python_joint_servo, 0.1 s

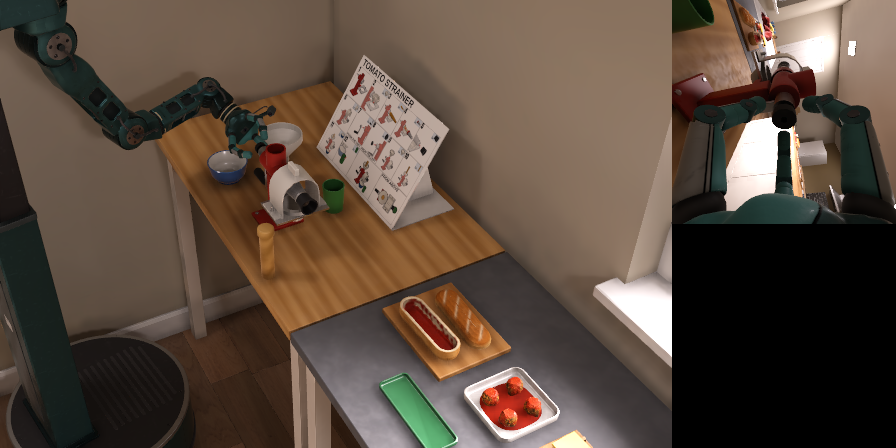R joints -9 21 74 -60 -83 129, 504 -170 1030, -15 -99 0, -66 10 75, 50, tips 0 -33 152, 29 17 153, -29 17 153. Torso joints 765. Base. Camera -489 -1812 2335, 47 62 -63, 80 -60 0
arm.servo_j([-0.157, 0.367, 1.295, -1.049, -1.445, 2.254])
arm.gripper.move(0.050)
arm.move_thumb(0.000, -0.033, 0.152)
arm.move_index(0.029, 0.017, 0.153)
arm.move_middle(-0.029, 0.017, 0.153)
torso.move(0.765)
base.move(0.000, 0.000, 0.000)

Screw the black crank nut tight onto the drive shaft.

arm.servo_j([-0.139, 0.454, 1.214, -0.909, -1.668, 1.916])
